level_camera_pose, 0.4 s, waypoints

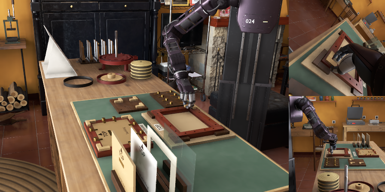R 200 511 1264, -3 100 0, 39 1 -92, 25, tips 12 21 105, 20 60 105, 5 57 105, -9 34 54, -18 33 48. Base. Camera 568, 1 35 94, 100 -2 0
R550628566497600500539501408025t500500500i500500500m500500500r500500500l500500500 B500500500

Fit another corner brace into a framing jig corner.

R549624567498600500539501408024t500499499i500497500r500500501l501500501
